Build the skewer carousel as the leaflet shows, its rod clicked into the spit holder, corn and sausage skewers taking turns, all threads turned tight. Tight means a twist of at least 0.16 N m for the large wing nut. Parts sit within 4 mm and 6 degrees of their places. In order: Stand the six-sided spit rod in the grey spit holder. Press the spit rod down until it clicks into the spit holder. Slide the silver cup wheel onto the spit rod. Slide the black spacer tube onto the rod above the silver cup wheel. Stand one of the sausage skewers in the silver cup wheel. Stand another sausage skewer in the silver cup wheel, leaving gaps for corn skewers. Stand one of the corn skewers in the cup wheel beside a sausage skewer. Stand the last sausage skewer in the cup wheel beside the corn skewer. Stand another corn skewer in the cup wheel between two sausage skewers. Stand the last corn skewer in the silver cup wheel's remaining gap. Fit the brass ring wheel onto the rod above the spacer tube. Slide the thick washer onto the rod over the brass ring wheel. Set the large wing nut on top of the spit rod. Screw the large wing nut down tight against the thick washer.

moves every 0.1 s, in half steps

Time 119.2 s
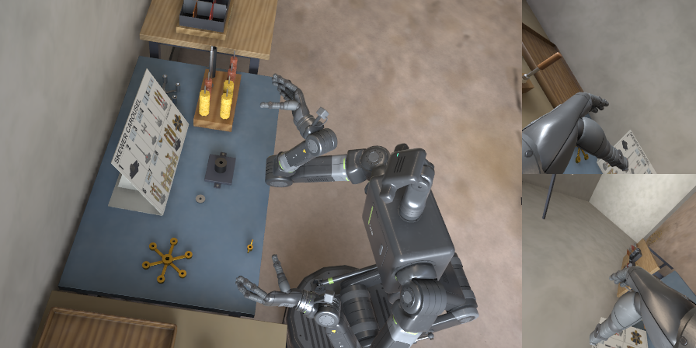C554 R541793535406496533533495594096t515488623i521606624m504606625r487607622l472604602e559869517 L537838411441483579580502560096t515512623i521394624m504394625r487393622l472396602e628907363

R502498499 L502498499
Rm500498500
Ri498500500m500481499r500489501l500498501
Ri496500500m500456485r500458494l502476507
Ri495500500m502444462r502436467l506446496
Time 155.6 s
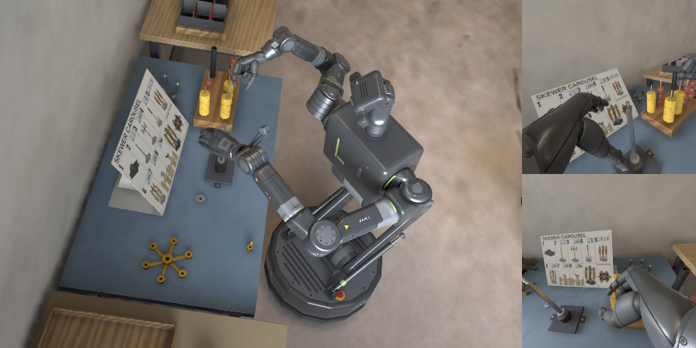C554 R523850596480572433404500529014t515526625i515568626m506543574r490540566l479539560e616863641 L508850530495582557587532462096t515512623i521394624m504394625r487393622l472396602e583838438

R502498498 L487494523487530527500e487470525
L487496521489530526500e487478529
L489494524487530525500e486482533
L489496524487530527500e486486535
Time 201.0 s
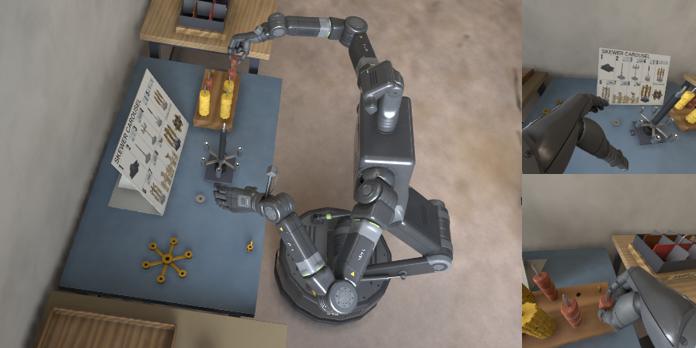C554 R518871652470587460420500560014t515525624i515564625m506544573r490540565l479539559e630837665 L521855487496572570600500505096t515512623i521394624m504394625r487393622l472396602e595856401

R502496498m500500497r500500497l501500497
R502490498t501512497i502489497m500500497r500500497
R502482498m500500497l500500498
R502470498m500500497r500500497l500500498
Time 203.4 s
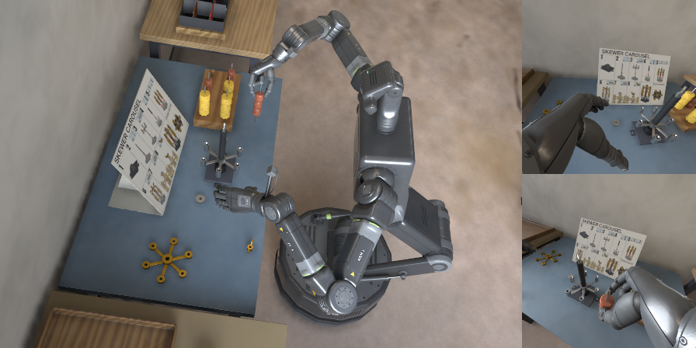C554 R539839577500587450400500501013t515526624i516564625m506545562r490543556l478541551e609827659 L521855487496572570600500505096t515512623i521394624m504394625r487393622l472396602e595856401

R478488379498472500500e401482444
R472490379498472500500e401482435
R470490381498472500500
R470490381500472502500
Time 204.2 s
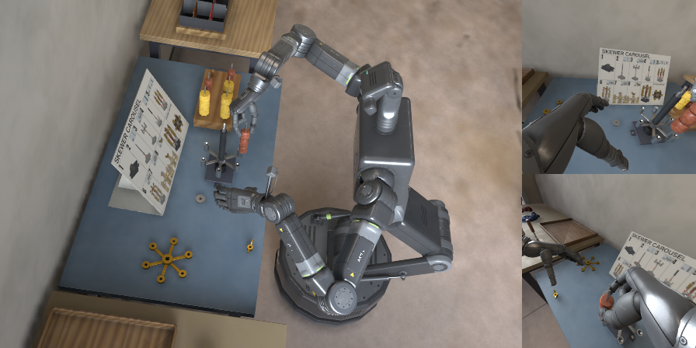C554 R525837530519587454407501463013t515526624i516564625m506545562r490543556l478541551e574823630 L521855486496572570600500505096t515512623i521394624m504394625r487393622l472396602e595856401

R446510450498488500500
R441516475500494502500
R441520489500496502500
R446518500
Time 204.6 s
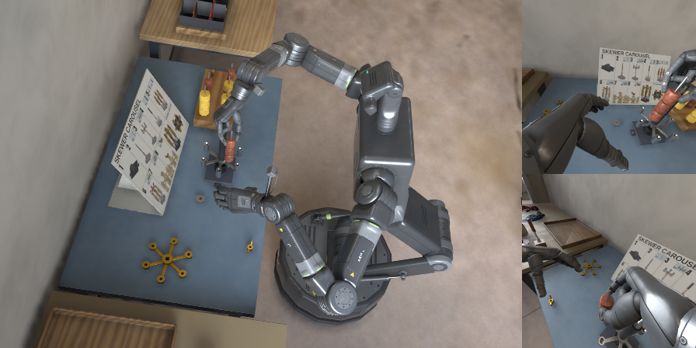C554 R515841525521587455409501459013t515526624i516564625m506545562r490543556l478541551e568825620 L521855486496572570600500505096t515512623i521394624m504394625r487393622l472396602e595856401

R456514506
R472510507
R484506505
hold
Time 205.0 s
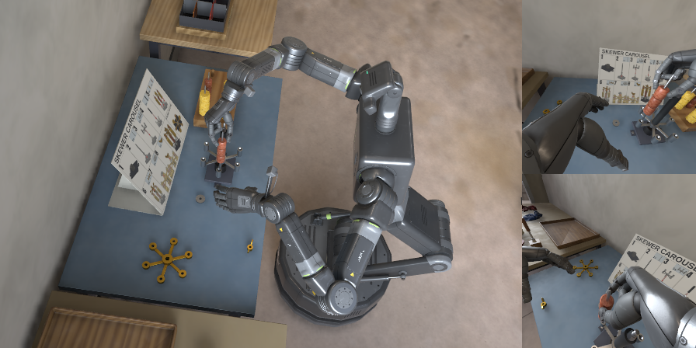C554 R508844525521587455409500458013t515526624i516564625m506545562r490543556l478541551e566827617 L521855486496572570600500505096t515512623i521394624m504394625r487393622l472396602e595856401

R498496502
hold
hold
hold
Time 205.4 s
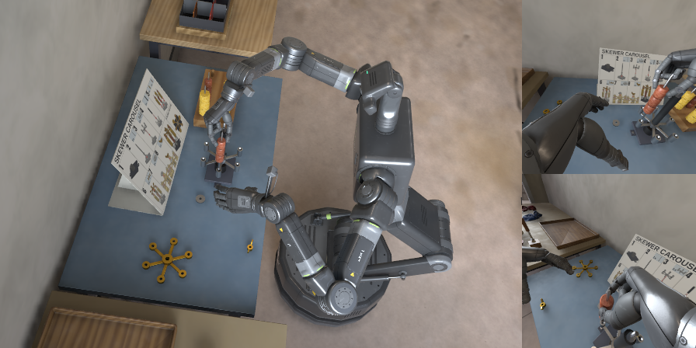C554 R507843525521587455409500459013t515526624i516564625m506545562r490543556l478541551e566827617 L521855486496572570600500505096t515512623i521394624m504394625r487393622l472396602e595856401

Rt502511497i501489497
hold
R504498506
hold
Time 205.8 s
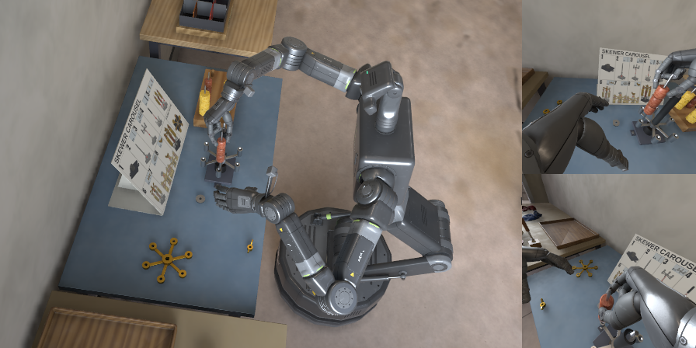C554 R508843526521587455409500459014t516526624i515565625m506545562r490543556l478541551e566827617 L521855486496572570600500505096t515512623i521394624m504394625r487393622l472396602e595856401

hold
hold
R502502500
R500506500
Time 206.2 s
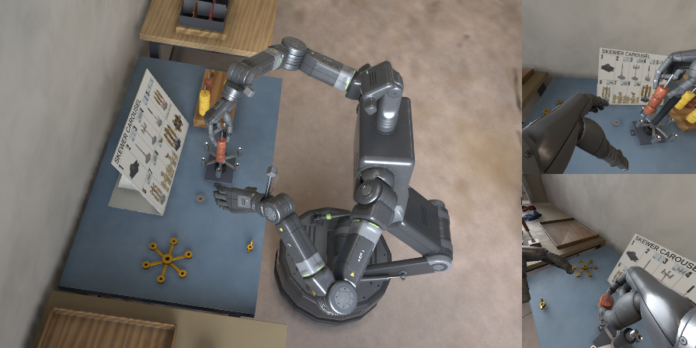C554 R507844526521587455409500459013t516526624i515565625m506545562r490543556l478541551e566827617 L521855486496572570600500505096t515512623i521394624m504394625r487393622l472396602e595856401

R500516498
R500522498
R502528500
R502528502
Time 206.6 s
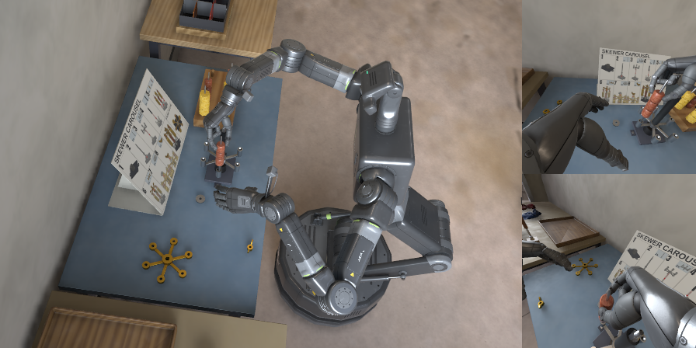C554 R507848525521587455409500458013t516526624i515565625m506545562r490543556l478541551e566830617 L521855486496572570600500505096t515512623i521394624m504394625r487393622l472396602e595856401

R502528502
R502526502e500510504
R502520502e500506502
R502512502e500506502
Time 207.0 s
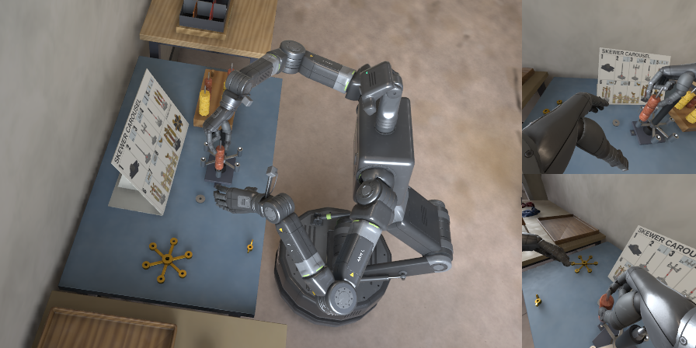C554 R507854525521587455409500459014t516526624i515565625m506545562r490543556l478541551e566832618 L521855486496572570600500505096t515512623i521394624m504394625r487393622l472396602e595856401

Re500504500
R502502502
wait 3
R504498502t500506499i501494499
R504500502t499500500i500499500
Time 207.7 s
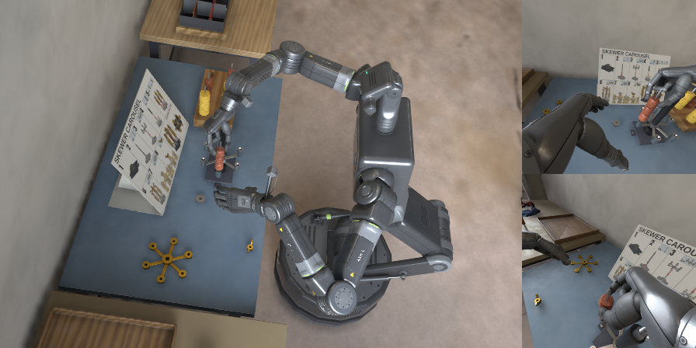C554 R507855525521587455409500459014t516526624i515565626m506545562r490543556l478541551e566832618 L521855486496572570600500505096t515512623i521394624m504394625r487393622l472396602e595856401

Rt500499500i500501500
R502496502t500498500i500501500
R502484502t500498500i500502500
R502470500t500497500i500503500
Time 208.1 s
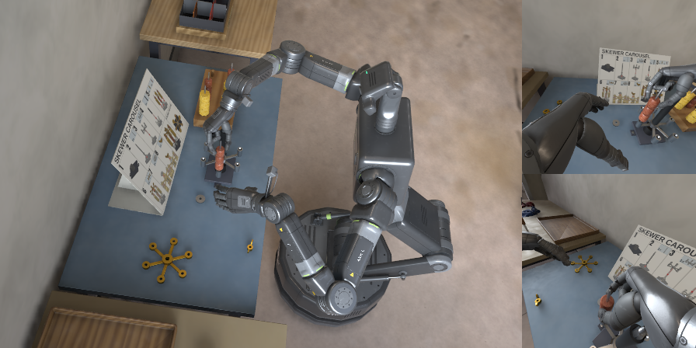C554 R507853525521587455409500459017t515524624i515567626m506545562r490543556l478541551e566832618 L521855486496572570600500505096t515512623i521394624m504394625r487393622l472396602e595856401

R502446500t500495500i500507500m500499504r500499504l500499503
R502428504t500497500m500499506
R503420512498502500500r500498507l501498506
R505430524498504500500m500500506l500499504e508462508
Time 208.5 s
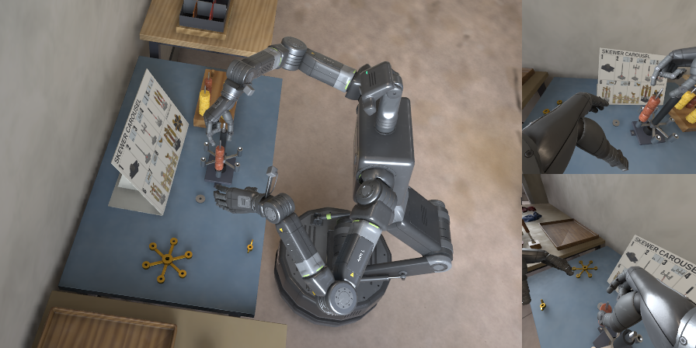C554 R507841526521586454409500459023t515520624i515573626m506544568r490541561l478540555e566827617 L521855486496572570600500505096t515512623i521394624m504394625r487393622l472396602e595856401

R506450544498508500500t500499501i500502500m500500506r500500504l500500502
R507470564498512500500m500500505r500500502l500500502
R508492586496516500500t500499500m500500502r500500502
R509508604496520500500m500500502
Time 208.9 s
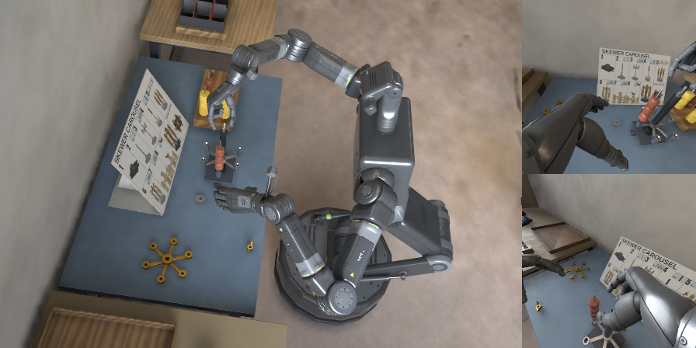C554 R508836539516586451405499467025t515519625i515575626m506544573r490541565l478539558e571824625 L521855486496572570600500505096t515512623i521394624m504394625r487393622l472396602e595856401

R511522614496522500500m500500501r500500502l501500502
R513526616496522500500r500499501e562522583
R513528616494522500500e568522579
R511526616494522500500
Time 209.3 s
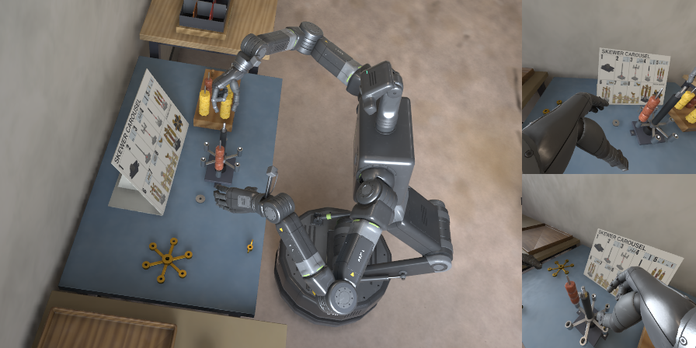C554 R510841559509584447402498481026t515519624i515575626m506543574r490540566l479539559e583828641 L521855486496572570600500505096t515512623i521394624m504394625r487393622l472396602e595856401

R511526616496522500500
R511528618496522498500
R511528616496522498500
R511526616496522500500
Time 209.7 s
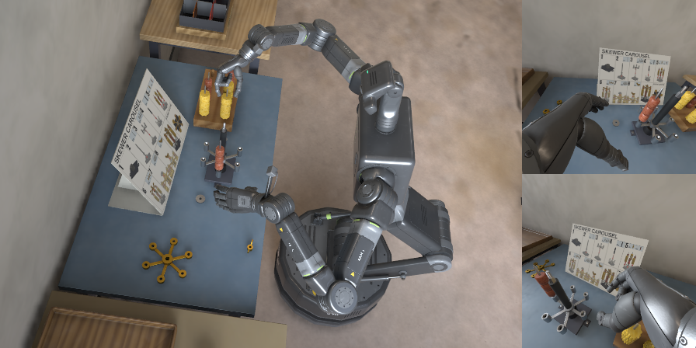C554 R512847584500582443400498498026t515519624i515575626m506543574r490540566l479539560e597833653 L521855487496572570600500505096t515512623i521394624m504394625r487393622l472396602e595856401

R511526616496522500500e572510541
R511526616496524500500e572508537
R511526614496522500500e569508531
R513528614496522500500e565510525
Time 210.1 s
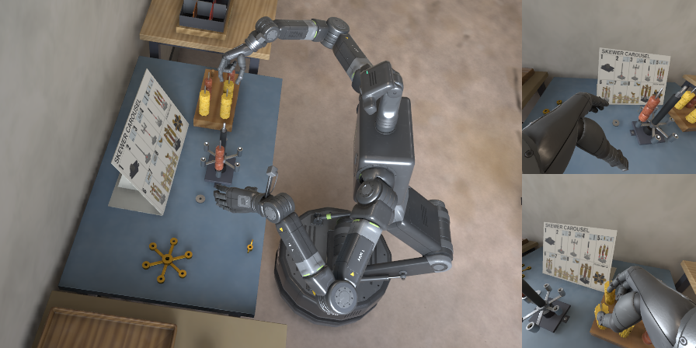C554 R513852607491580441401498513026t515519624i515575626m506543574r490540566l479539560e611836660 L521855487496572570600500505096t515512623i521394624m504394625r487393622l472396602e595856401

R511528614496522500500e563506521
R511528610496524500500
R511532600496524500500
R510536584494524500500
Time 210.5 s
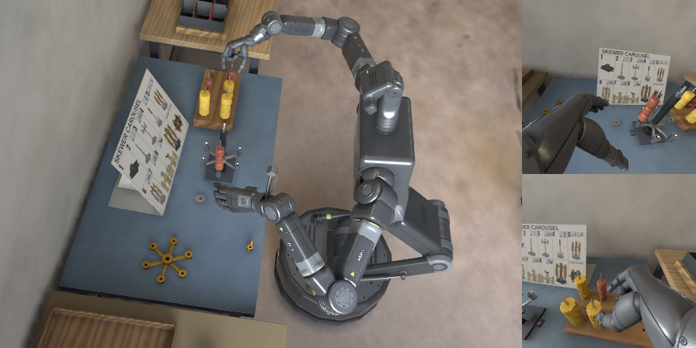C554 R515859627481579441404499529026t515519624i515575626m506543574r490540566l479539560e622837663 L521855487496572570600500505096t515512623i521394624m504394625r487393622l472396602e595856401

R509542562496522500500
R508546542496520500500
R505542520496518500500
R502538508498514500500
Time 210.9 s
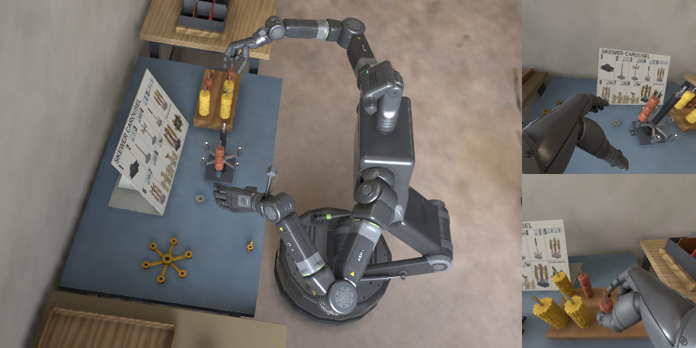C554 R516867635473577441409500541026t515519624i515575626m506543574r490540566l479539560e628838665 L521855487496572570600500505096t515512623i521394624m504394625r487393622l472396602e595856401

R502526498498510500500
R502516498500506500500
R502506498500504500500
R502500500
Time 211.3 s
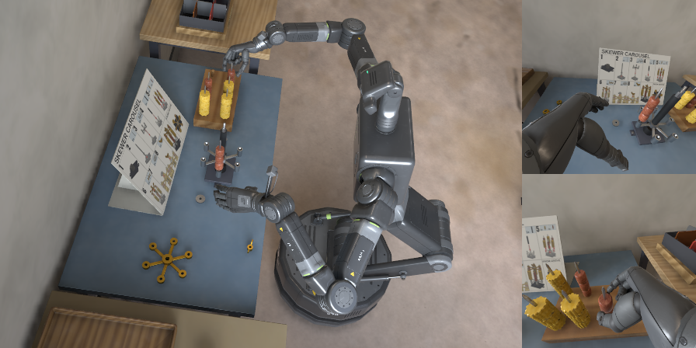C554 R516871635471576442411500545026t515519624i515575626m506543574r490540566l479539560e629839665 L521855487496572570600500505096t515512623i521394624m504394625r487393622l472396602e595856401

hold
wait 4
R502496496
hold
hold
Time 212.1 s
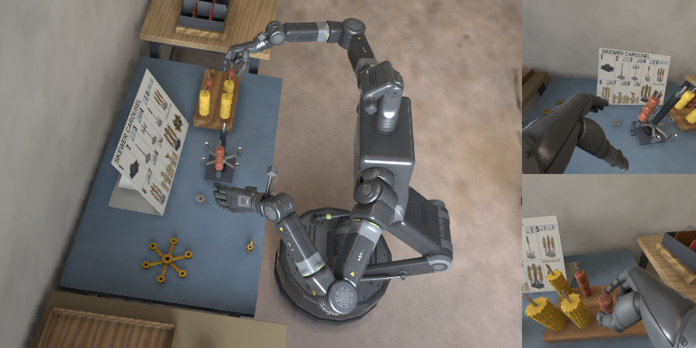C554 R516871634471576442411500545026t515519624i515575626m506543574r490540566l479539560e629839665 L521855487496572570600500505096t515512623i521394624m504394625r487393622l472396602e595856401

hold
Rt500502500i500496500
Rt500505500i500494500
Ri500494500
Rt500504500i500493500
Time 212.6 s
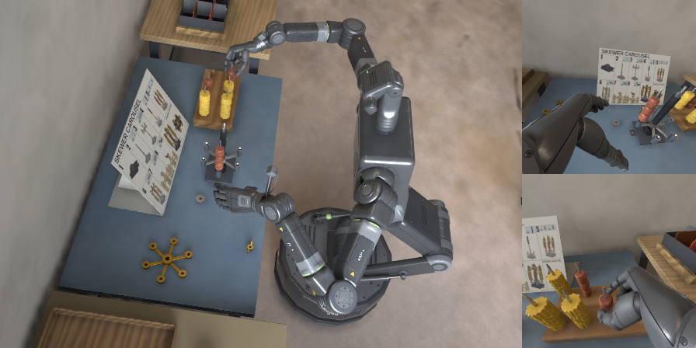C554 R516871634471576442411500545019t515523624i515570626m506543574r490540566l479539560e629839665 L521855487496572570600500505096t515512623i521394624m504394625r487393622l472396602e595856401

Rt500504500i500493500
Ri500493500
Rt499504500i500493500
Rt500502500i501495499
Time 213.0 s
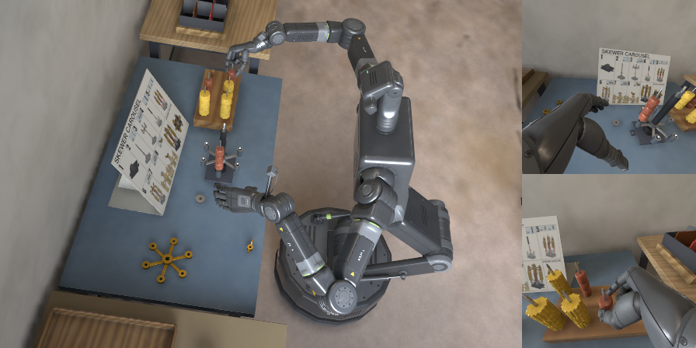C554 R516871634471576442411500545015t515524625i515564627m506543574r490540566l479539560e629839665 L521855487496572570600500505096t515512623i521394624m504394625r487393622l472396602e595856401

Rt500507498i501492497m500500498r500501498l500500499
Rt501512497i502489496m500500497r500500497l500500497
Rt501513497
Rt501513497i502489497m500500497r500500497
R500492498m500500497r500500497l501501498
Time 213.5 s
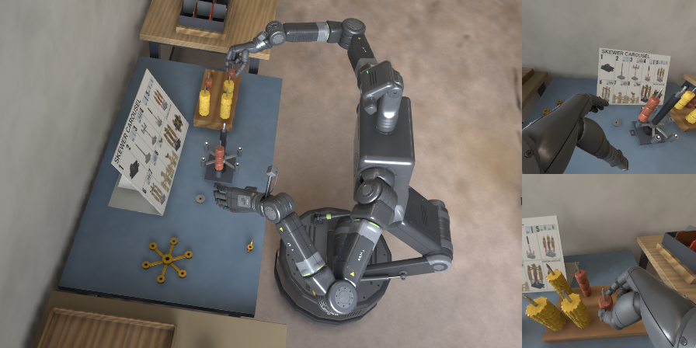C554 R516871634471576442411500545013t515525624i516563625m506544571r490540562l479539557e629839665 L521855487496572570600500505096t515512623i521394624m504394625r487393622l472396602e595856401

R502484498m500500497l501501498
R502472500m500500497r500500497l501501498
R502462500i501488496m500500497l500500498
R502440500
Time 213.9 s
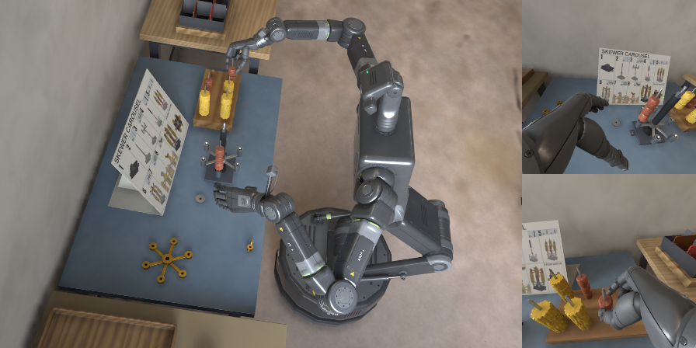C554 R515866635471576442411500545013t515525624i515563625m507544567r490540559l479540554e629838665 L521855487496572570600500505096t515512623i521394624m504394625r487393622l472396602e595856401

R502420496m500500497r500501497l500500498
R507410488500498500500
R513416475500496500500
R520430459500494500500i502488497m500501498r499501499l500501499
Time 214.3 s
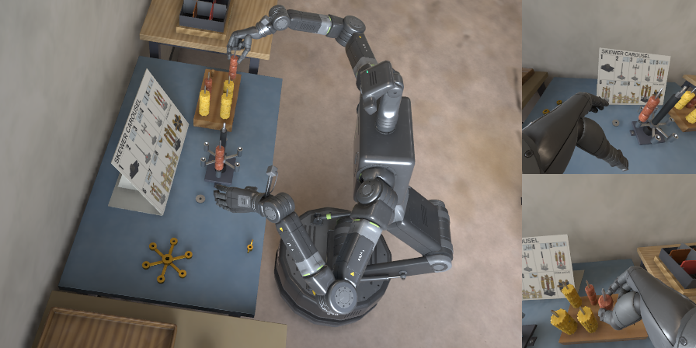C554 R517850632472576442410500544013t515525624i515563625m507544564r490541557l479541552e627836664 L521855487496572570600500505096t515512623i521394624m504394625r487393622l472396602e595856401

R527440445500492500500e498484500
R537456426500490500500e502484500
R542468412500488500500r500502499l500501499
R544480402500486500500
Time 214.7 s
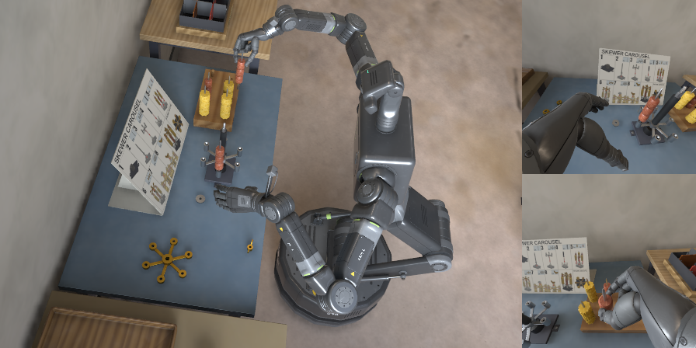C554 R524842617476577440407500537014t515525624i515564626m507545563r490542556l478542551e627833664 L522854487496572570600500505096t515512623i521394624m504394625r487393622l472396602e595856401

R539484394500484500500
R525486395500484500500
R509486395500484500500
R489486396500484500500e427490479
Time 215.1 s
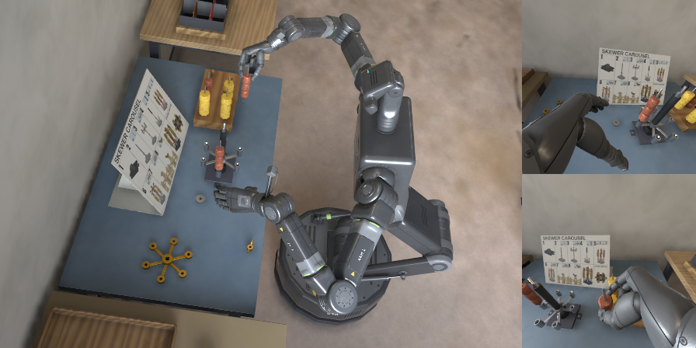C554 R528840596482577438404500528014t515525624i515563626m507545563r490543556l478542551e621833663 L522855487496572570600500505096t515512623i521394624m504394625r487393622l472396602e595856401

R471486397500484500500e415486472
R453486400500484500500
R441486403498484500500
R436492409498488500500
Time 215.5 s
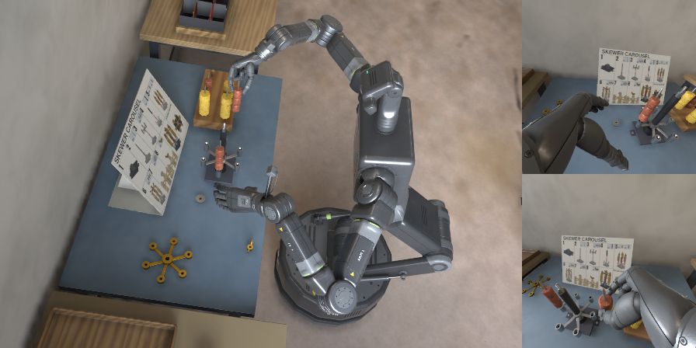C554 R518838577490577437401500517014t515525624i515563626m507545563r490543556l478542551e603831656 L521855487496572570600500505096t515512623i521394624m504394625r487393622l472396602e595856401

R436498415500490500500
R436504423500492502500
R439508429500494502500
R443516441
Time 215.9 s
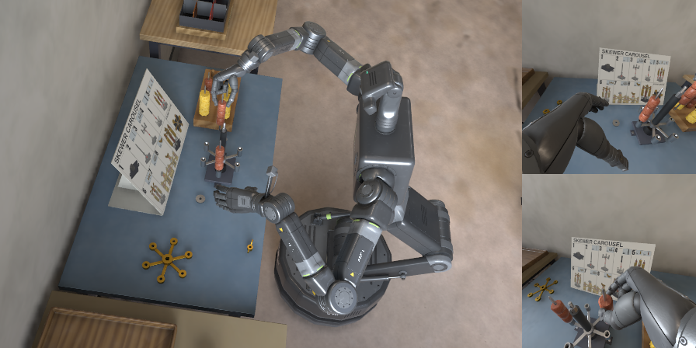C554 R505839561493577436401500511014t515525624i515563626m507545563r490543556l478542551e586831645 L521855486496572570600500505096t515512623i521394624m504394625r487393622l472396602e595856401

R450518452e456500456
R458518466498500500500
R469512475
R481510483
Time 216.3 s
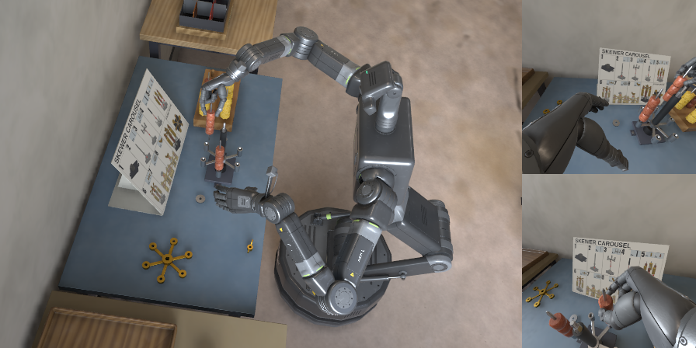C554 R497843554493576436401501511014t515525624i515564626m507545563r490543556l478542551e579831637 L521855486496572570600500505096t515512623i521394624m504394625r487393622l472396602e595856401

R488506491500500502500
hold
R500498500
Rt502512497
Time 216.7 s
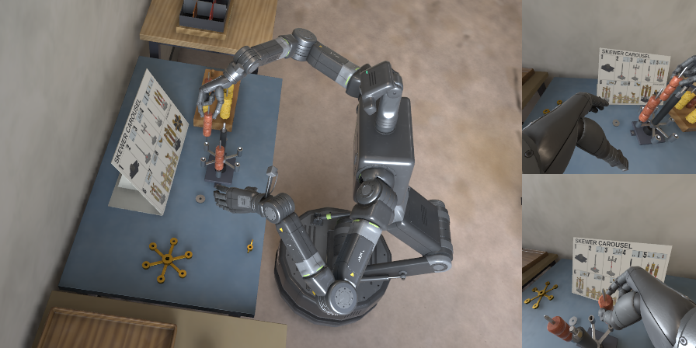C554 R495844554493577436401500511014t515525624i515563626m507545563r490543556l478542551e577832635 L521855486496572570600500505096t515512623i521394624m504394625r487393622l472396602e595856401

hold
hold
hold
hold
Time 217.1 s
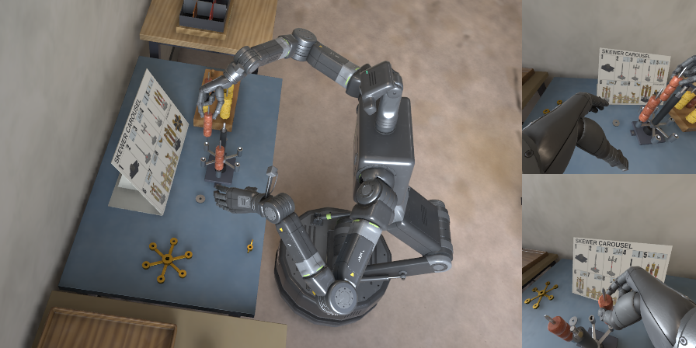C554 R495844553493577436401500511014t516526624i515564626m507545563r490543556l478542551e577832635 L521855486496572570600500505096t515512623i521394624m504394625r487393622l472396602e595856401

R504496504
hold
hold
R502498504
